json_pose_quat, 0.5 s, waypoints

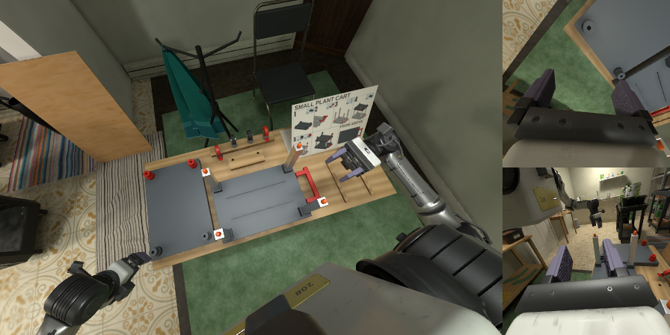R 246 -321 426, -2 99 14, 100 2 1, 52. L 287 340 265, 8 -2 -100, 47 -88 6, 94. Base. Head -29 69. Camera 209 -27 871, 32 -17 -93, -48 -88 0
{"right": {"position": [0.246, -0.321, 0.426], "rotation": [0.536, -0.455, -0.470, -0.533], "gripper": 0.052}, "left": {"position": [0.287, 0.340, 0.265], "rotation": [0.022, 0.969, 0.243, 0.036], "gripper": 0.094}, "base": [0.000, 0.000, 0.000], "head": [-0.498, 1.200]}

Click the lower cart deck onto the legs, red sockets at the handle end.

{"right": {"rotation": [0.536, -0.456, -0.470, -0.533]}, "base": [0.000, 0.000, 0.251]}
